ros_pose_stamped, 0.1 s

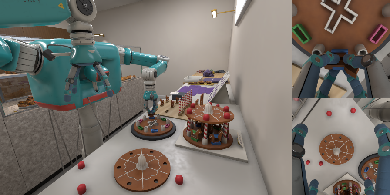R 335 -246 1136, 0 0 -100, 0 100 0, 126, tips 0 -73 123, 72 0 123, 0 72 123, -72 0 123. L 321 176 918, 1 -3 -100, -24 -97 3, 12, tips 0 13 122, 13 0 123, 0 -12 123, -12 0 123. Base. Camera 671 -537 1224, -45 85 -27, 89 45 -5
right_pose: {position: {x: 0.3346, y: -0.2462, z: 1.1363}, orientation: {x: 0.000, y: 1.000, z: -0.002, w: 0.001}}
right_gripper: {position: 0.1261}
right_thumb: {thumb_x: 0.0000, thumb_y: -0.0726, thumb_z: 0.1232}
right_index: {index_x: 0.0724, index_y: 0.0000, index_z: 0.1233}
right_middle: {middle_x: 0.0000, middle_y: 0.0724, middle_z: 0.1233}
right_ring: {ring_x: -0.0724, ring_y: 0.0000, ring_z: 0.1233}
left_pose: {position: {x: 0.3206, y: 0.1763, z: 0.9183}, orientation: {x: 0.992, y: -0.122, z: 0.005, w: 0.014}}
left_gripper: {position: 0.0115}
left_thumb: {thumb_x: 0.0000, thumb_y: 0.0133, thumb_z: 0.1221}
left_index: {index_x: 0.0128, index_y: 0.0000, index_z: 0.1226}
left_middle: {middle_x: 0.0000, middle_y: -0.0116, middle_z: 0.1228}
left_ring: {ring_x: -0.0115, ring_y: 0.0000, ring_z: 0.1228}
base: {forward: 0.0000, left: 0.0000, turn_left: 0.000}

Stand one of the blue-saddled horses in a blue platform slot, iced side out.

right_pose: {position: {x: 0.3347, y: -0.2462, z: 1.1361}, orientation: {x: 0.000, y: 1.000, z: -0.003, w: 0.001}}
left_pose: {position: {x: 0.3204, y: 0.1760, z: 0.9130}, orientation: {x: 0.992, y: -0.122, z: 0.005, w: 0.014}}
left_gripper: {position: 0.0111}
left_thumb: {thumb_x: 0.0000, thumb_y: 0.0143, thumb_z: 0.1221}
left_index: {index_x: 0.0138, index_y: 0.0000, index_z: 0.1226}
left_middle: {middle_x: 0.0000, middle_y: -0.0126, middle_z: 0.1228}
left_ring: {ring_x: -0.0125, ring_y: 0.0000, ring_z: 0.1228}
base: {forward: 0.0002, left: 0.0000, turn_left: 0.000}
